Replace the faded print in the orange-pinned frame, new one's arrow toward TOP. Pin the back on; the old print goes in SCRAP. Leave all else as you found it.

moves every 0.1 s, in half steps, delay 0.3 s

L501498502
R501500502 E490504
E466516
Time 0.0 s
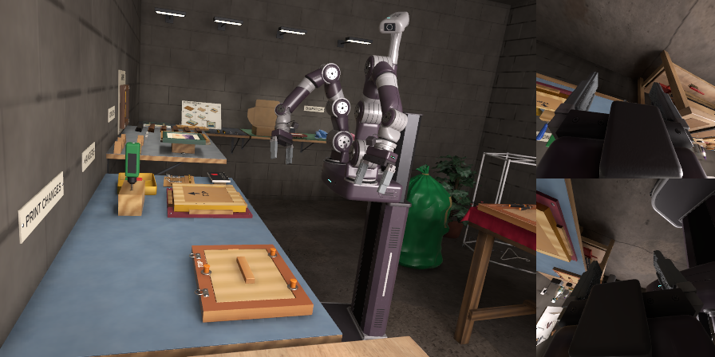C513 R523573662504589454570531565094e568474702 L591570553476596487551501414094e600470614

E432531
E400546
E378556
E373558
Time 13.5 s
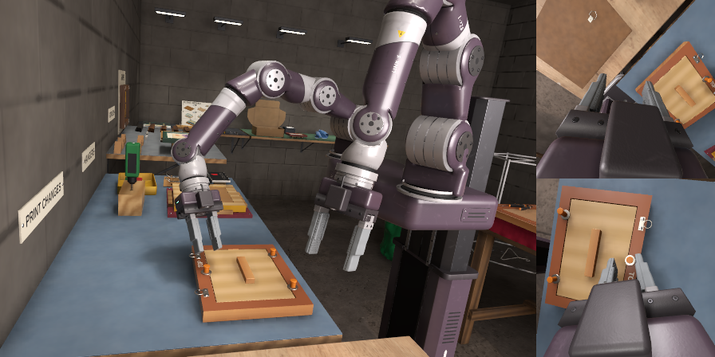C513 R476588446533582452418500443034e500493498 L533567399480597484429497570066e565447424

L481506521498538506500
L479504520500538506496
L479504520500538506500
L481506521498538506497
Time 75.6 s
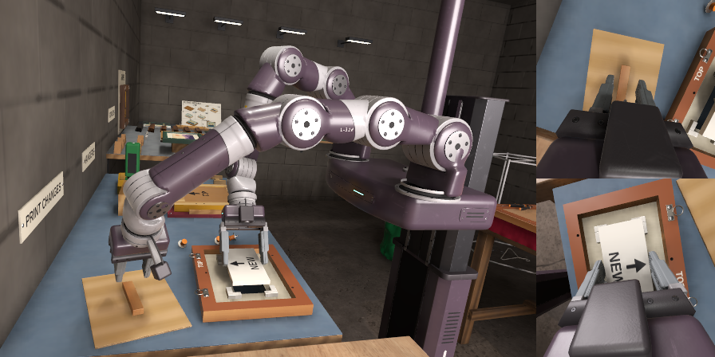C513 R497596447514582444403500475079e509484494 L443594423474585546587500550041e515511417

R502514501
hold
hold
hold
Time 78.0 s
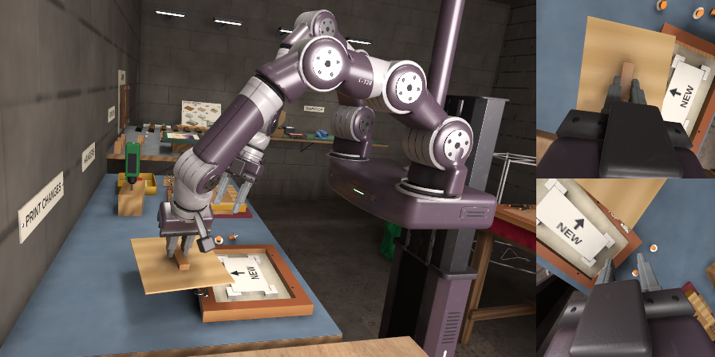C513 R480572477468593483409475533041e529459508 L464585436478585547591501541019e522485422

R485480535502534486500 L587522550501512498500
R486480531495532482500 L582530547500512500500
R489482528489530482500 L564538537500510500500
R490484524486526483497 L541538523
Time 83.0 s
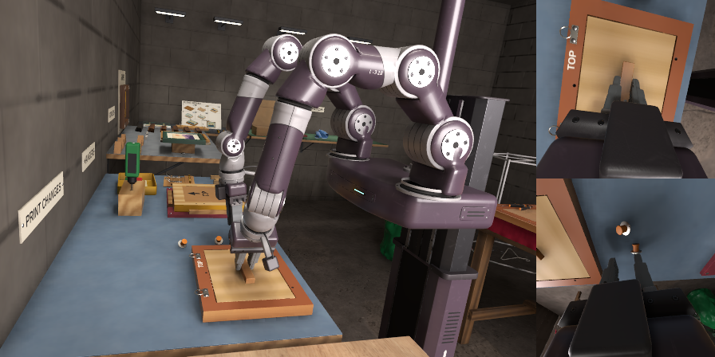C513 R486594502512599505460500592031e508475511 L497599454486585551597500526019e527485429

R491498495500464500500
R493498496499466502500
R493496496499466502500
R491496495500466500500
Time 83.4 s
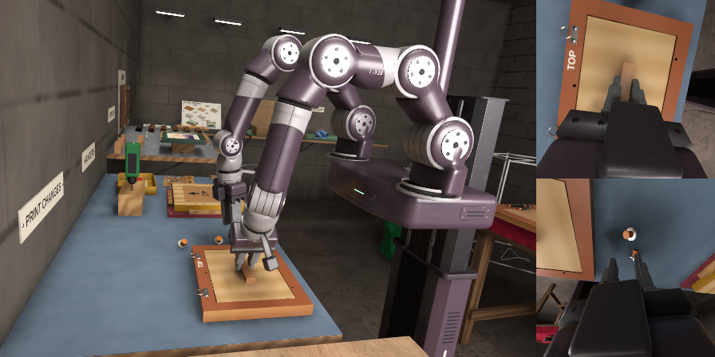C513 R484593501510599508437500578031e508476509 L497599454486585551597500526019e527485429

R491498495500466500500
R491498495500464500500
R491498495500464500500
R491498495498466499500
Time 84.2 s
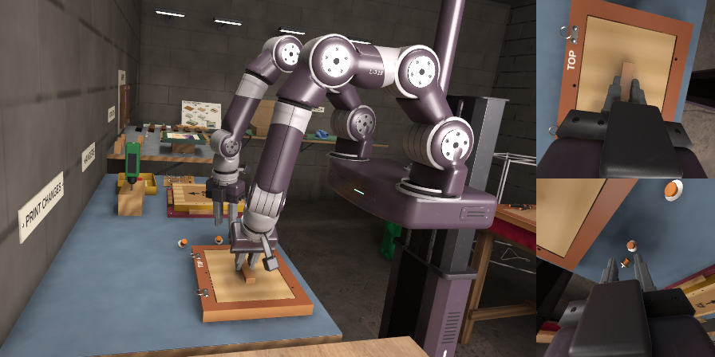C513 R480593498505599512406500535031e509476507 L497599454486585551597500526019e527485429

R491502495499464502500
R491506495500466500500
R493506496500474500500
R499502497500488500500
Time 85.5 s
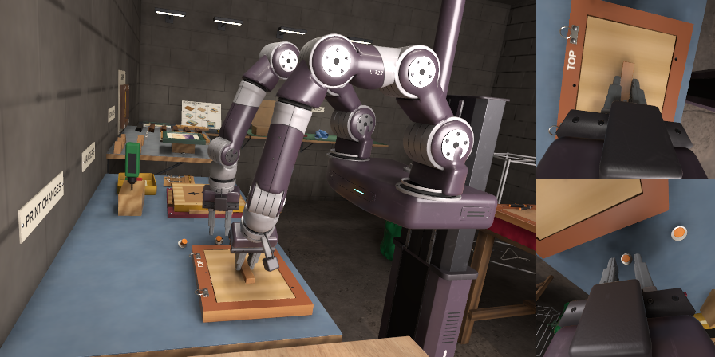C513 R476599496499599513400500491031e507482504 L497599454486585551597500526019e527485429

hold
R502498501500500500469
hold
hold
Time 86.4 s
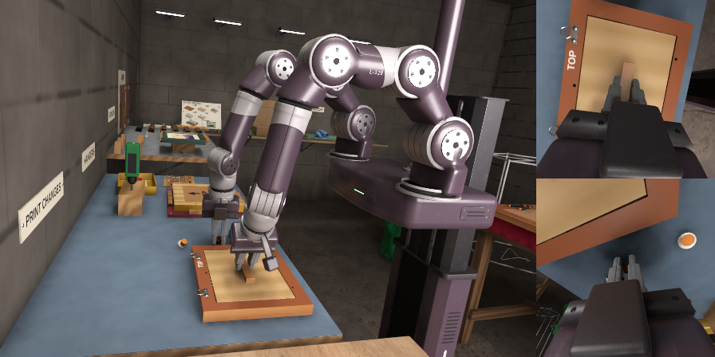C513 R476604496499599513400500491013e505485503 L497599454486585551597500526019e527485429

R558424474485512502500
R575434463483514501500
R582444452481518500500
R585456443480520504500
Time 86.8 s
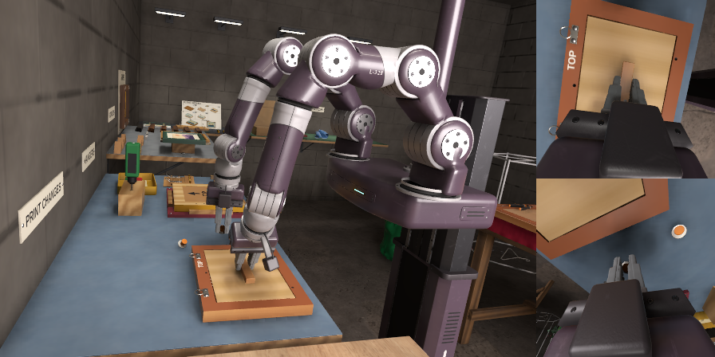C513 R480593495496600509400497495013e511475505 L497599454486585551597500526019e527485429

R582464438479520506500
R578472430479520508500
R574480423478522510500
R568486417476524509500
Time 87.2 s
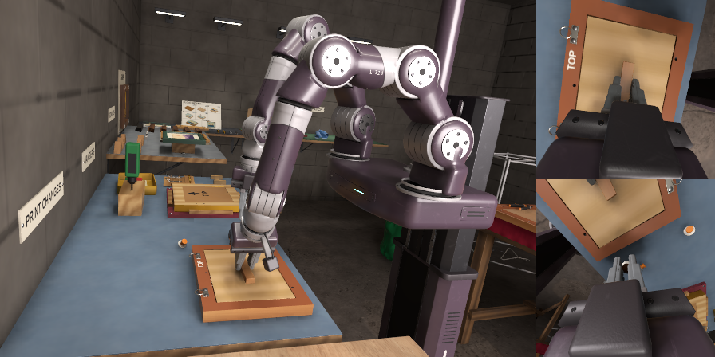C513 R496581485493600496400494508013e525462505 L497599454486585552597500526019e527485429

R560490414473524506500e555502479 Le496506501
R553494412471526506500
R544496413472526504500
R535500415472526502500
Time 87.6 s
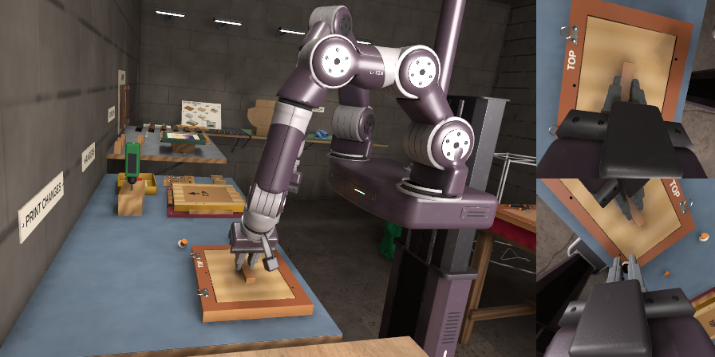C513 R511577470485597482404490525013e537457500 L497599454486585551597500526019e526485429

R526508418472526502500
R517516417474526504500
R510522415475526507500
R499536422477528507500
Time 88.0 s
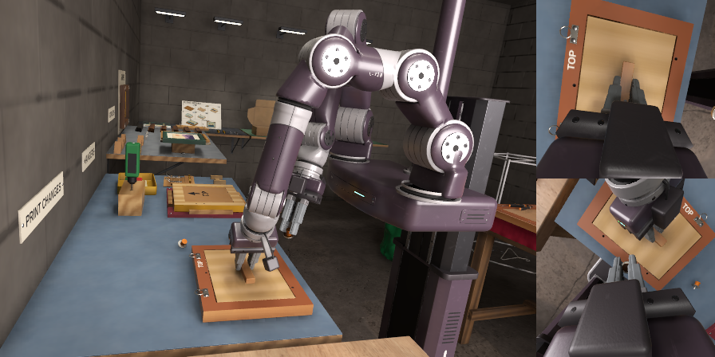C513 R521577450476591465412495547013e547462492 L497599454486585551596500526019e526485429

R492546439481530509500
R495550477492524506500
R500546513501514503500
R502528520
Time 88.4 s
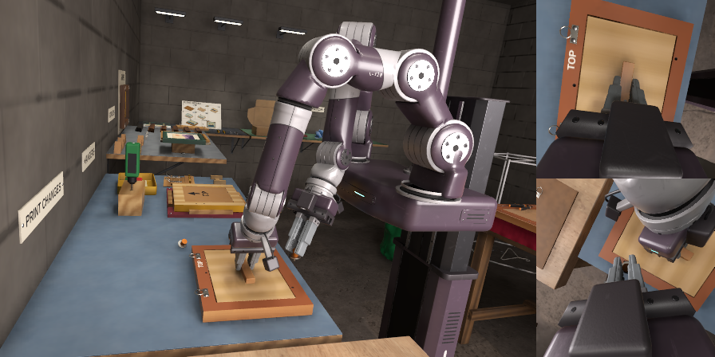C513 R522582435466584457422500562013e550469483 L497599454486585551596500526019e526485429

R501510511
hold
hold
R502498501500502500500
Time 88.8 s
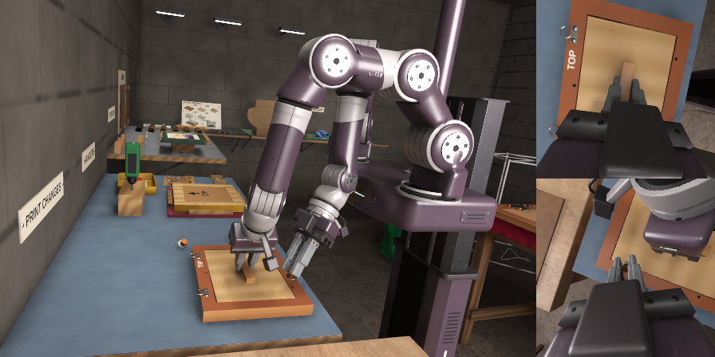C513 R522591434459582460430500571013e551478476 L497599454486585551596500526019e526485429

hold
R503500499
R508504496
R509506497
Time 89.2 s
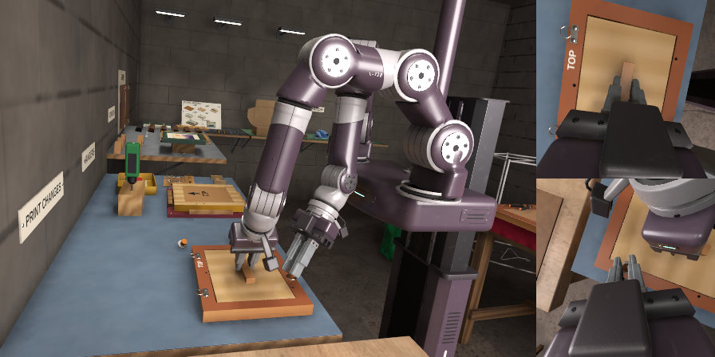C513 R521591434459582460430500571013e551478476 L497599454486585551596500526019e526485429

R504504499
R502506501
R501510503
R501512503
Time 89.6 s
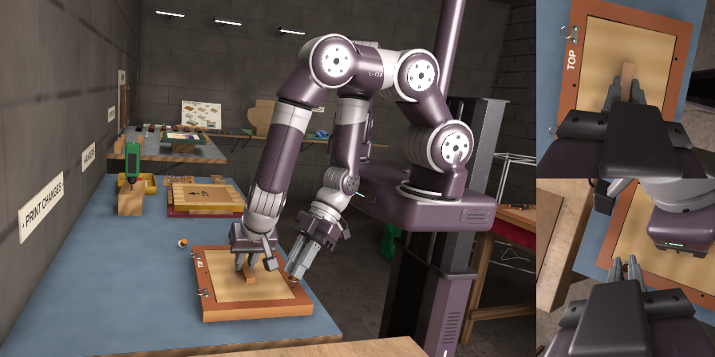C513 R523592433459582460430500572013e552479475 L497599454486585551597500526019e526485429

R499514502
R499512502499500497500
hold
hold
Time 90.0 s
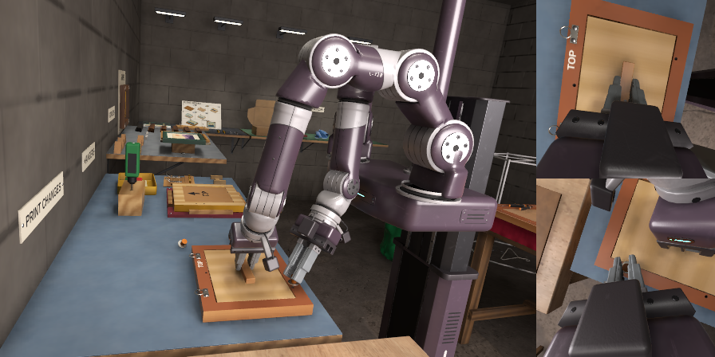C513 R523594433459582460430500571013e551481474 L497599454486585552597500526019e526485429

R503512505502500501500
R502520507
R502526507
R501532509
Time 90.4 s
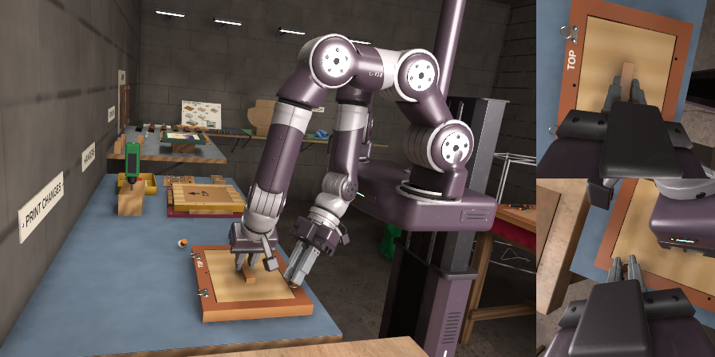C513 R523595433459582459430501571013e551482474 L497599454486585552597500526019e526485429

R501532509
R501522504
R502510501
R501498498
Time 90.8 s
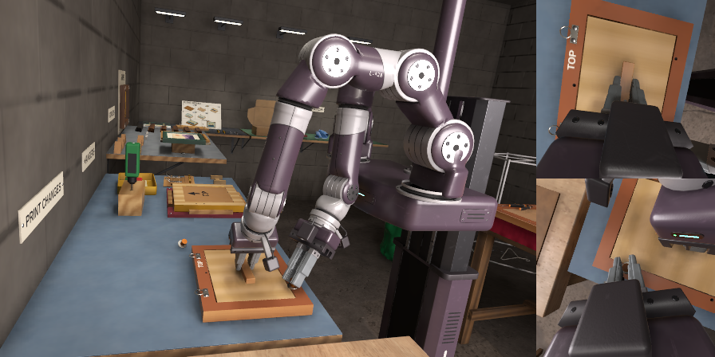C513 R523597433458581459430500572014e551484473 L497599454486585551596500526019e526485429

R501494498
hold
hold
R501494498498500499519
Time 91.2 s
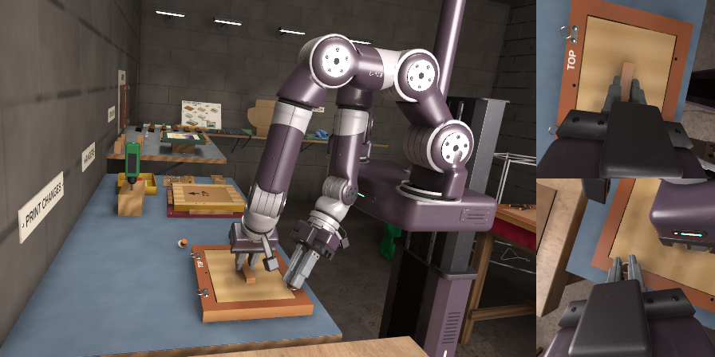C513 R523598433459582460430500572013e551484473 L497599454486585551596500526019e526485429

hold
R503498503500500500500
hold
R503490503502498501500
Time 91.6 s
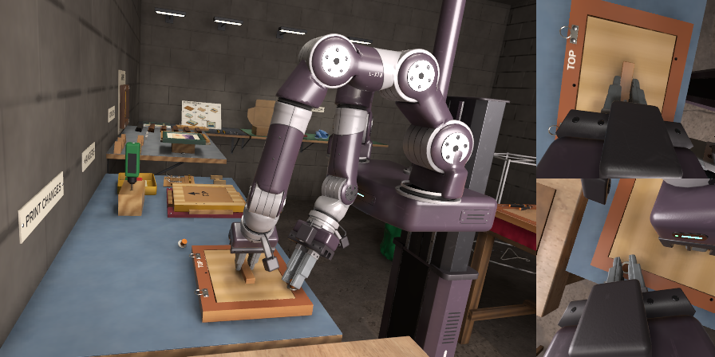C513 R522597433459582460430500571028e551483473 L497599454486585552597500526019e526485429

R505470504502496501500
R505464516509490499500
R503474537518480495500
R496488553525474493500
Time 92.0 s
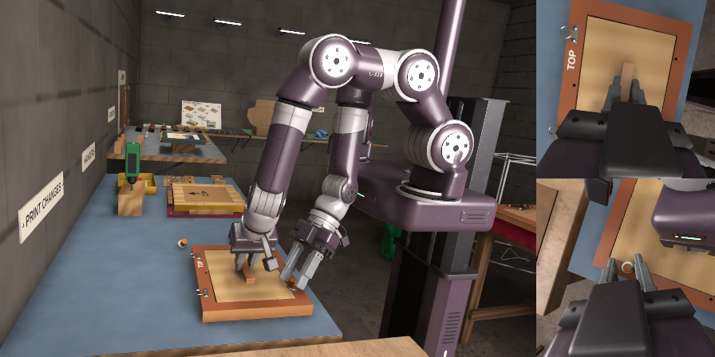C513 R523596433459582460430500571032e551482474 L497599454486585552597500526019e526485429

R490496564528474492500
R485496567526474491500
R480496569526474489500
R476498570525474487500
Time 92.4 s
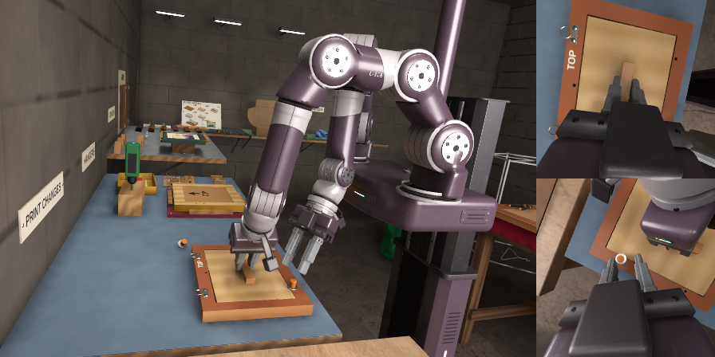C513 R523591440466587465421494561032e549474479 L497599454486585552597500526019e526485429

R471500573523474486500
R464498575521474486500
R459498577520472483500
R452500579517470480500
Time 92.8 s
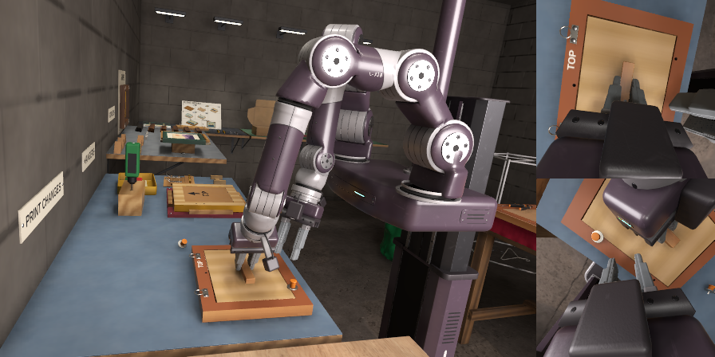C513 R519590454479595477410491543032e540469485 L497599454486585552597500526019e526485429

R448502580514470481500
R438502579515472486500
R426502577518474491500
R415504576522476496500
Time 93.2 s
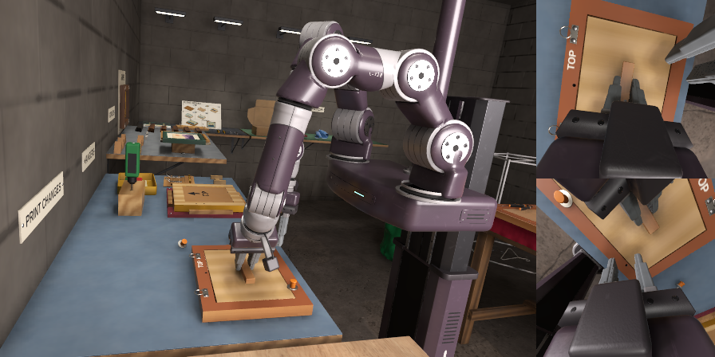C513 R510590470495599488402498522032e529468495 L497599454486585552597500526019e526485429

R409506570522480503500
R408512559521482507500
R415520543518486508500
R440518525512492508500
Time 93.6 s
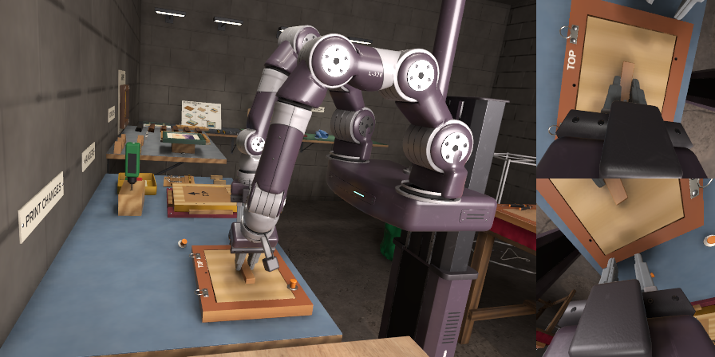C513 R494590486504600500400504502032e517471503 L497599454486585552597500526019e526485429

R471508512
hold
hold
R500500500
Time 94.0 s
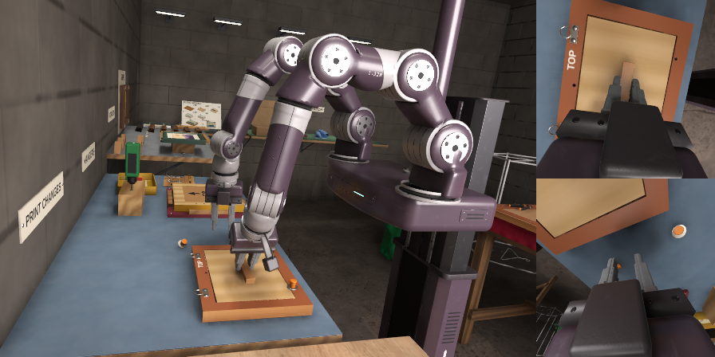C513 R477593495500599512400501492032e509477505 L497599454486585552597500526019e526484429

hold
R500500500
R498500499
hold
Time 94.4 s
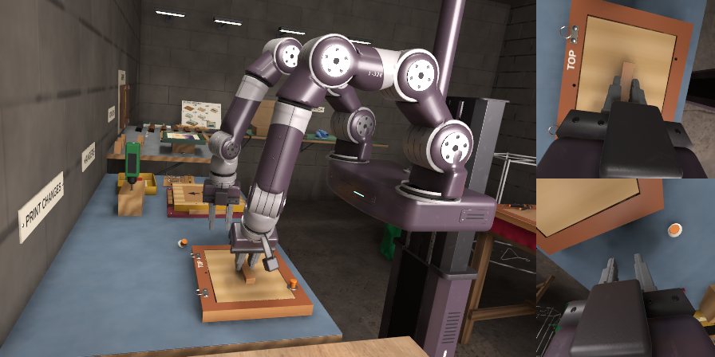C513 R476594496499599513400500492032e509478505 L497599454486585552597500526019e526485429

R500500500
hold
hold
R505498506500514500500
R506498508500530500500
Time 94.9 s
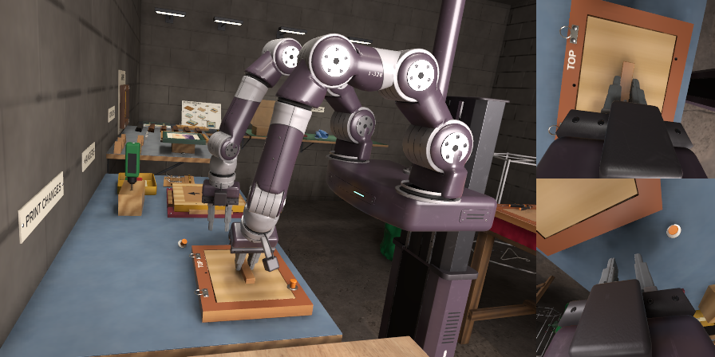C513 R476594495499599513400500492032e509478505 L497599454486585551597500526019e526485429

R507498511497536501500
R507498511497536501500
R507498511499538502500
R507500511499536502500
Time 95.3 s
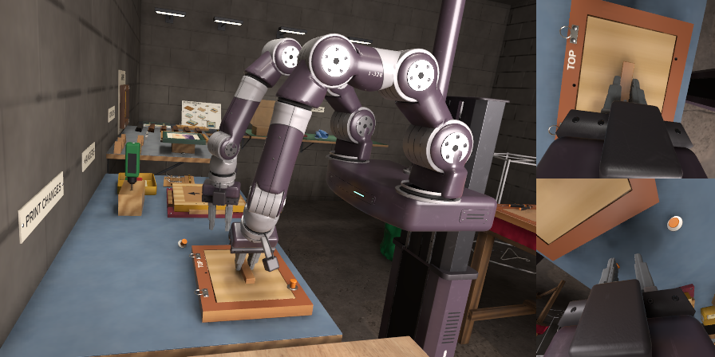C513 R476594496500599512400500506032e509478506 L497599454486585551597500526019e526485429

R508500513497536501500
R508500513497536501500
R507498511499536502500
R505498510499536502500
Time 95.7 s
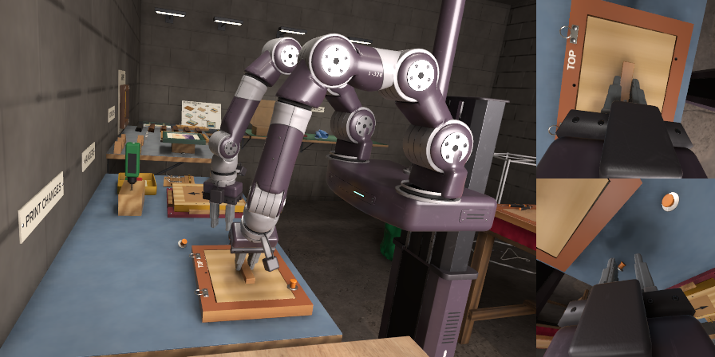C513 R478594499502599510406499533032e508477508 L497599454486585551597500526019e526485429

R505500510497536501500
R507500511497536501500
R507500511497536501500
R507500511497536501500
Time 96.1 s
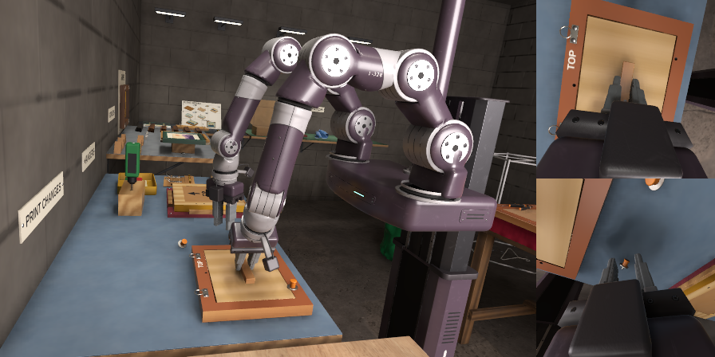C513 R479594501504600508418498558032e508477510 L497599454486585551597500526019e526485429

R507500511499538502500
R507500511499536502500
R505502510497536501500
R505504510497536501500
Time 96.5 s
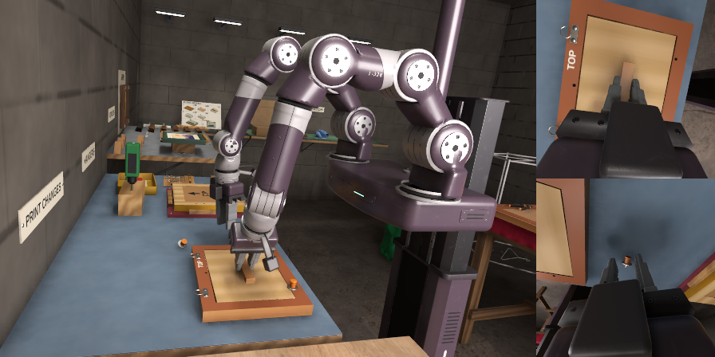C513 R480594503505600505437499578032e508476512 L497599454486585551597500526019e526485429

R507508511499536502500
R507510511499534502500
R505506506499520502500
hold
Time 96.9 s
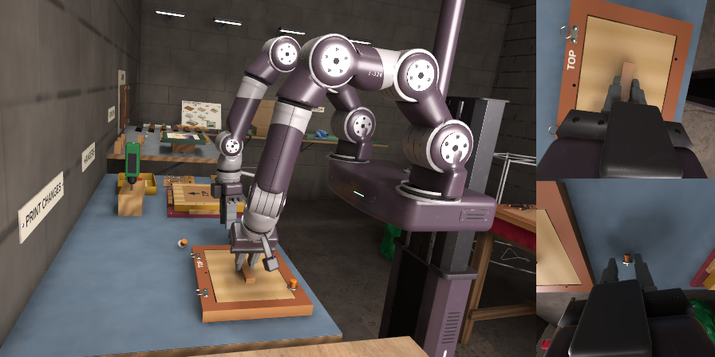C513 R481595505504600502460499592032e508476514 L497599454486585551597500526019e526485429

hold
R500498500500500500500
R502502501500500500497
R502524501
R502544501
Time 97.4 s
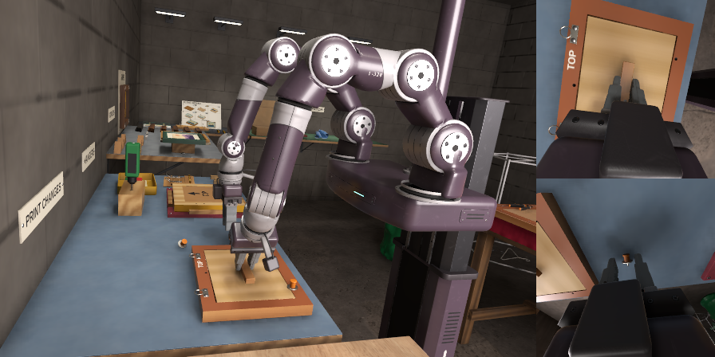C513 R482596506504600502472499596032e507476515 L497599454486585551597500526019e526485429

R501544503
R501534503
R502518501
hold
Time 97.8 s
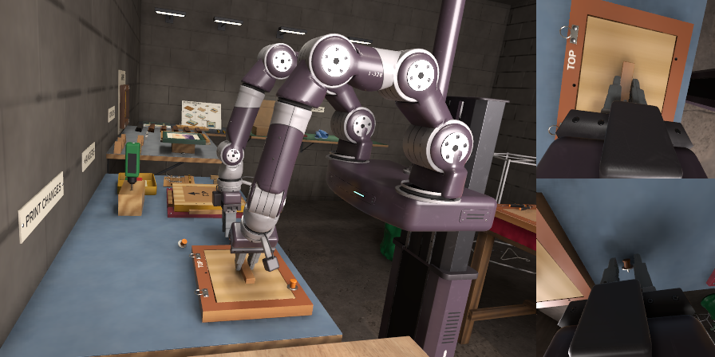C513 R482603506504600502472499596029e505480514 L497599454486585551597500526019e526485429

hold
R502498501499500502471
hold
hold
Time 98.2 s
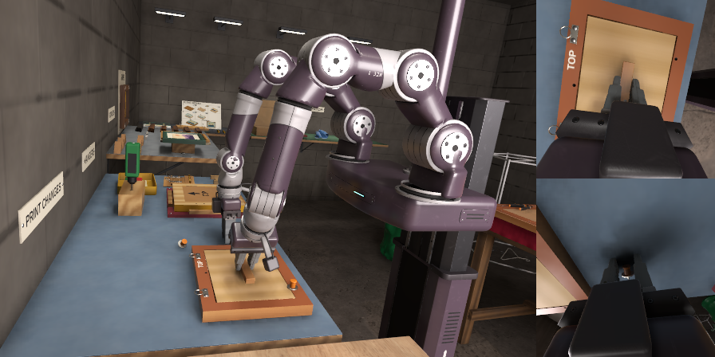C513 R482606507504600502472499596029e504484514 L497599454486585551597500526019e526484429

hold
R500496500
R500486500499500504500
R498476499497498510500
R494480498494498519500
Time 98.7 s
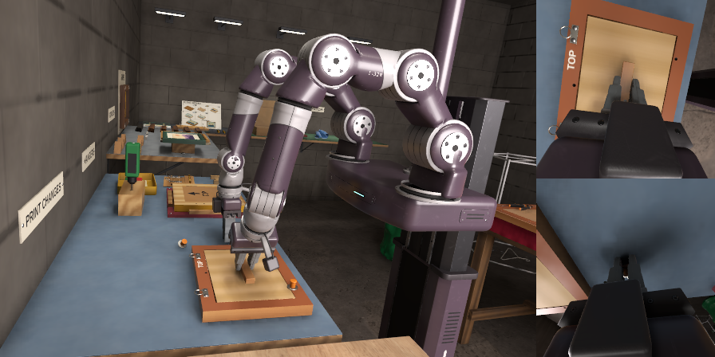C513 R482606507503600501472499596013e504484514 L497599454486585551597500526019e526485429

R491490495489498528500
R491496495488498532500
R490496497489498534500
R489494495489498534500
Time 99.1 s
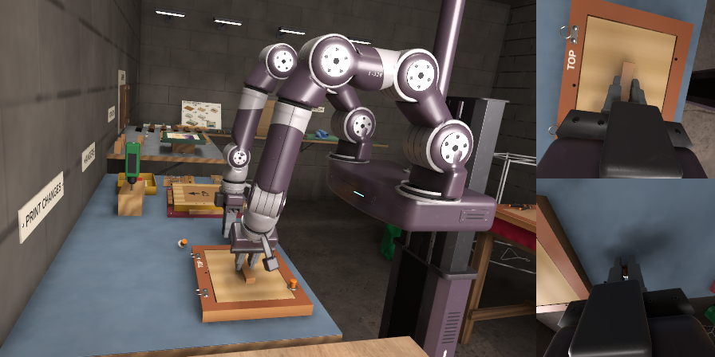C513 R481603506493600498471500596013e506480515 L497599454486585551597500526019e526485429

R489494495489498534500
R491496495490498532500
R491494495489498534500
R491494495489498534500
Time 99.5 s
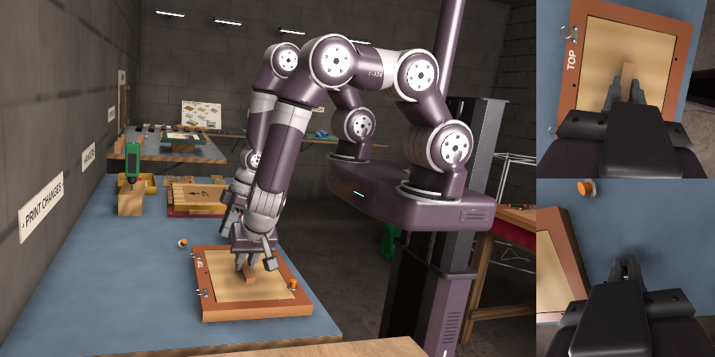C513 R478602505469594490470500595013e509479516 L497599454486585551597500526019e526485429

R491494495489498534500e492532498
R491494495489498534500e487538496
R493494496489498534500e492544498 Le496506501
R493494496487498534500
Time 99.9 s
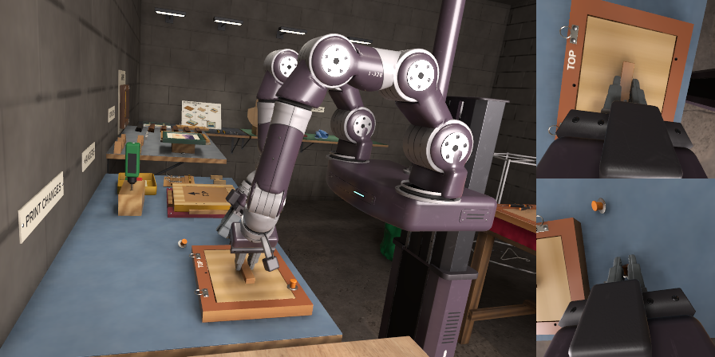C513 R476601504447583482468500595013e510483515 L497599454486585551597500526019e526485429

R493496496488498532500
R496506499493500521500
R500514500497500510500
R502512501
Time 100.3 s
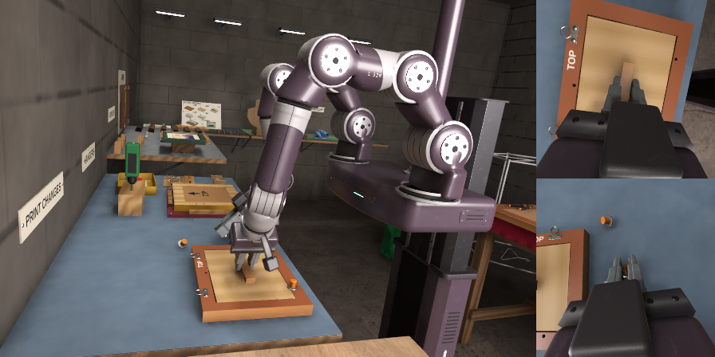C513 R474600503429566475467500594013e508492515 L497599454486585551597500526019e526484429

hold
hold
R504504501501500498517
hold
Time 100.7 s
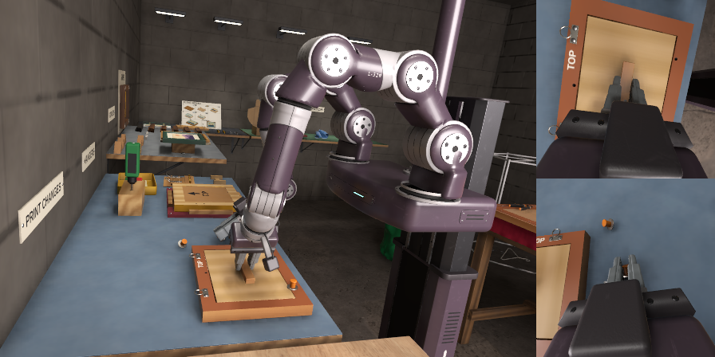C513 R474602503424560473467500594013e507500515 L497599454486585551597500526019e526484429

hold
R500498500
R500486500
R500466500
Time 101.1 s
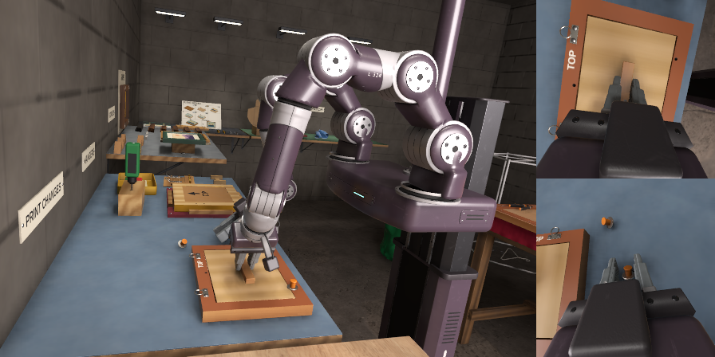C513 R474602503425560473467500594030e507500515 L497599454486585551597500526019e526484429

R500464500505500491500
R500476500509500478500
R500488500510500469500
R500494500510500468500
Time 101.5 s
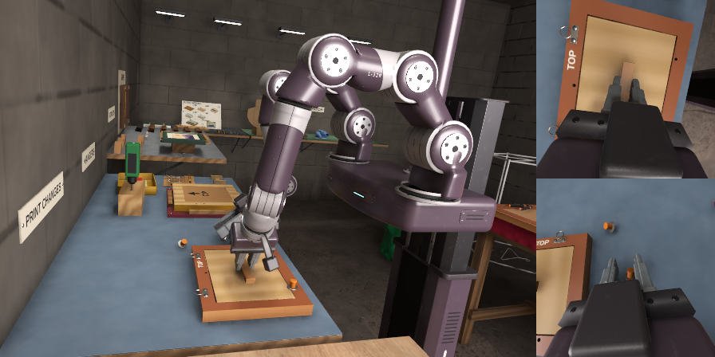C513 R474598503425561473467500594030e508497515 L497599454486585551597500526019e526484429

R500496500513500466500
R502494501513500466500
R502494501513500466500
R502494501513500466500
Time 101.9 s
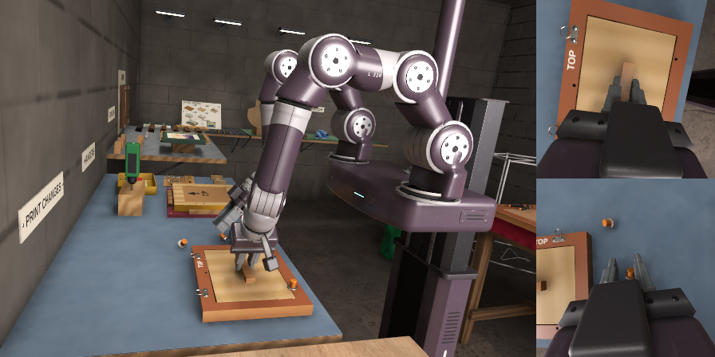C513 R474596503440577479466500594030e510484516 L497599454486585551597500526019e526484429

R502496501511500466500
R504496501511500466500
R504496501513500466500
R504494501513500466500
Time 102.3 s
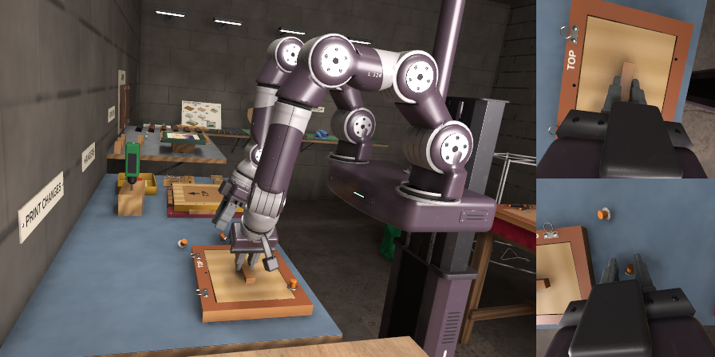C513 R474595503461591486466500594030e512476516 L497599454486585551597500526019e526484429

R504496501513500466503
R504496501512500468500
R504496501510500468500
R504498501510500468500
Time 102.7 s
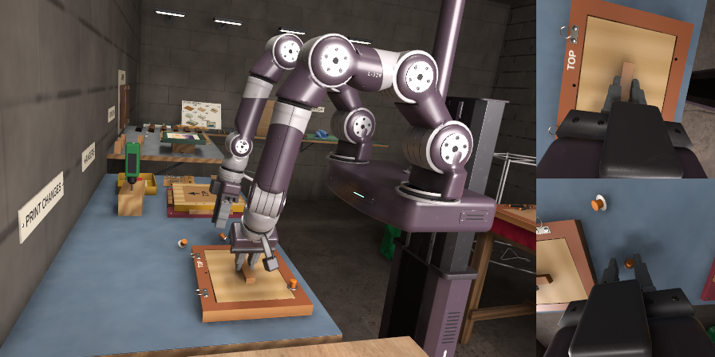C513 R474594503485599495467500594030e510474515 L497599454486585551597500526019e526484429

R504500501510500474500
hold
hold
hold
